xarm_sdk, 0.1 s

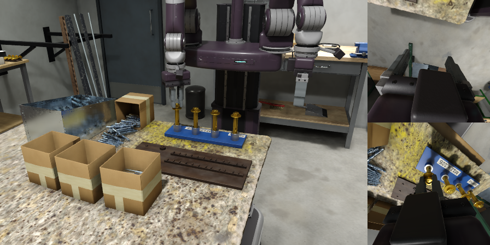R 346 -121 128, 1 0 -100, -67 74 0, 18. L 388 305 215, 0 0 -100, -100 0 0, 94. Base. Camera 1328 311 509, -85 -35 -39, -37 93 -2
right.set_servo_cartesian([346.1, -120.8, 128.1, -180.0, 0.4, -137.6])
right.set_gripper_position(167)
left.set_servo_cartesian([388.4, 304.7, 214.6, -179.8, -0.1, -89.7])
left.set_gripper_position(848)
base.move(0.0, 0.0, 0.0)

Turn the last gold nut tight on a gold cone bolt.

right.set_servo_cartesian([346.2, -120.0, 128.4, -180.0, 0.3, -153.9])
right.set_gripper_position(266)
left.set_servo_cartesian([388.3, 304.8, 214.6, -179.8, -0.1, -89.7])
base.move(0.0, -0.1, 0.0)
